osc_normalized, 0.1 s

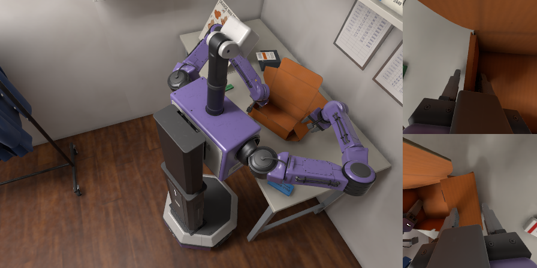R 517 -192 108, 13 32 -94, 12 -94 -31, 54. L 491 110 27, 44 24 -87, 8 -97 -23, 42. Base. Camera -363 -432 1086, 36 44 -82, 79 -62 1

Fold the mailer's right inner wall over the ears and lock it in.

[-0.009, 0.054, -0.008, -0.086, -0.008, -0.004, -0.70, 0.000, 0.000, 0.000, 0.000, 0.000, 0.000, 0.10, 0.000, 0.000, 0.000]
